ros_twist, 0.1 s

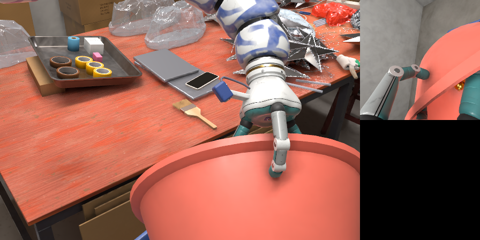R 537 -914 480, -46 -67 -58, 31 49 -81, 70, tips 0 10 128, 46 37 146, -46 37 145. Camera 176 -1171 863, 49 67 -56, 80 -59 0

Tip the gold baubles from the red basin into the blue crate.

twist: {linear: {x: 0.068, y: 0.104, z: 0.048}, angular: {x: -0.44, y: 0.29, z: -0.02}}
gripper: {position: 0.072}
thumb: {thumb_x: 0.000, thumb_y: 0.000, thumb_z: 0.000}
index: {index_x: 0.000, index_y: 0.000, index_z: 0.000}
middle: {middle_x: 0.000, middle_y: 0.000, middle_z: 0.000}
